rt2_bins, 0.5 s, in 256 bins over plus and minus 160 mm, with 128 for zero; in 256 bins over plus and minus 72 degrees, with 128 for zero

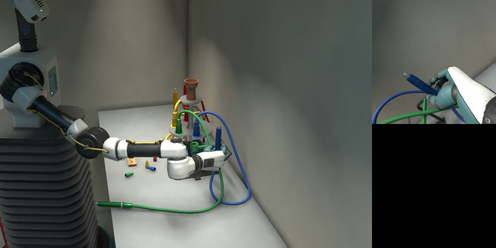R 742 -181 222, 22 97 -11, 97 -23 -4, 14, tips 18 31 124, 30 58 126, 3 61 125, -10 43 56, -22 42 51. Base. Camera 633 -1405 922, -1 90 -44, 100 2 1

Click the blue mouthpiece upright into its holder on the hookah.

0 127 124 135 128 128 128 198 126 92 144 136 149 136 127 147 136 128 128 128 128 128 128 128 128 128
